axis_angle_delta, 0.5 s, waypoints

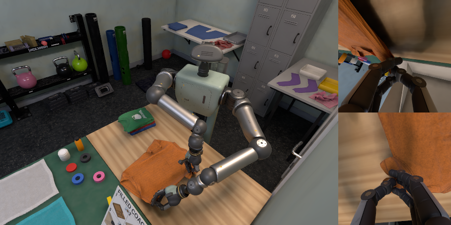R 464 161 861, 2 4 -100, -46 -89 -5, 0, tips 0 -6 144, 23 -3 144, 0 11 149, -23 -2 144. L 731 86 861, 41 -64 -65, 68 69 -24, 0, tips 0 0 142, 23 8 143, 0 -15 151, -23 8 143. Base. Camera 1074 320 1824, -66 -35 -66, -50 87 3

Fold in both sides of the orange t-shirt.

right position: -0.6 -2.8 2.9; rotation: 0.28 -0.07 0.96 6.1; thumb: 0.0 1.1 -0.5; index: 0.0 0.0 0.0; middle: 0.0 -1.4 -0.5; ring: 0.0 0.0 0.0
left position: -0.3 -1.5 1.6; rotation: 0.72 0.44 0.53 8.7; thumb: 0.0 -0.8 -0.5; index: 0.0 0.0 0.0; middle: 0.0 1.9 -0.8; ring: 0.0 0.0 0.0
base: 0.0 0.0 0.0
